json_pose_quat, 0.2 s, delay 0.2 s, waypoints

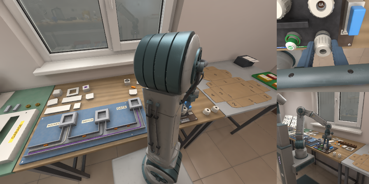R 253 -236 71, -24 1 -97, -1 -100 0, 32. Base. Camera 1 124 550, 68 -22 -70, -31 -95 0
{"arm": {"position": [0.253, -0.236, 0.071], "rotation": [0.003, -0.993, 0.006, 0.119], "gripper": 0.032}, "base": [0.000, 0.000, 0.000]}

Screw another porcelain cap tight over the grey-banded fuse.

{"arm": {"position": [0.253, -0.238, 0.070], "rotation": [0.023, -0.972, 0.205, 0.117], "gripper": 0.000}}
